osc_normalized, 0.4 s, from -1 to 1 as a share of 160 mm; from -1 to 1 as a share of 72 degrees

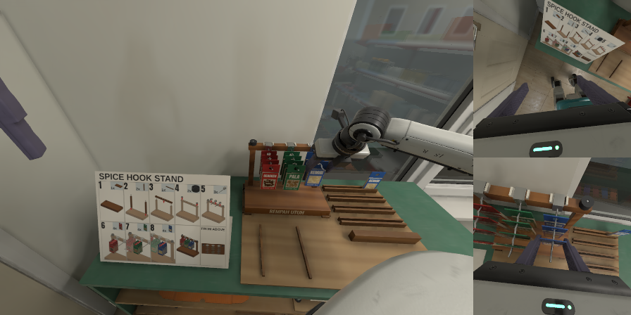R 400 -525 1002, 41 -26 -87, -54 -84 0, 58. L 414 151 1279, 0 0 -100, 0 -100 0, 128. Base. Head -30 36. Camera 146 -44 1385, 70 -41 -59, -50 -87 0

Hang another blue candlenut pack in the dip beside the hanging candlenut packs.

[0.003, -0.005, -0.005, 0.000, 0.000, 0.000, -0.14, 0.000, 0.000, 0.000, 0.000, 0.000, 0.000, -1.00, 0.000, 0.000, 0.000, 0.000, 0.000]
